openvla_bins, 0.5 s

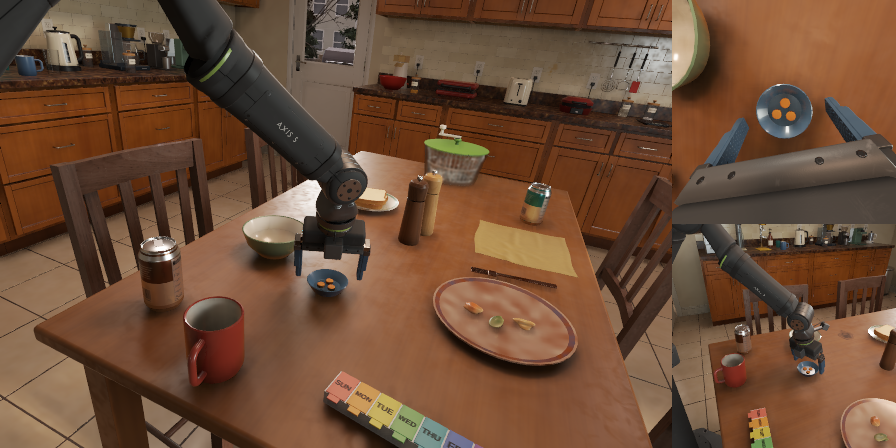R -13 93 778, -9 76 65, 100 8 5, 110. Camera 451, 9 -91 -41

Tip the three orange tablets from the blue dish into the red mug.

127 135 131 128 128 128 255
